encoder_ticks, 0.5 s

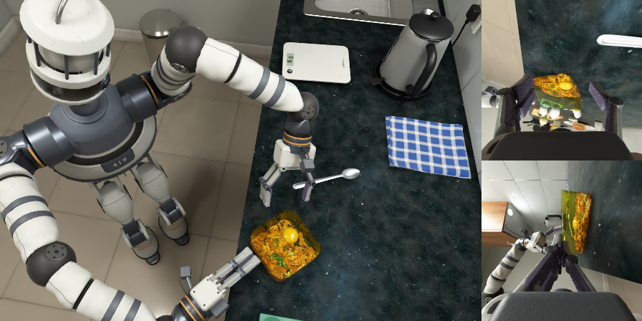R joints 109 4 55 43 39 -66 -22, 526 127 960, -10 99 0, 0 0 -100, 0. L joints 166 -5 -38 102 63 -65 94, 459 288 972, 38 -39 -84, 43 88 -22, 95. Torso joints 410. Camera 693 -20 1766, -42 30 -86, 58 81 0
3291,2095,2669,2533,2491,1302,1794,0,3934,1991,1618,3205,2761,1305,3112,95,410

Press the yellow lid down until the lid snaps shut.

3290,2094,2669,2531,2491,1301,1795,0,3843,2108,1588,3000,2729,1143,3347,30,410
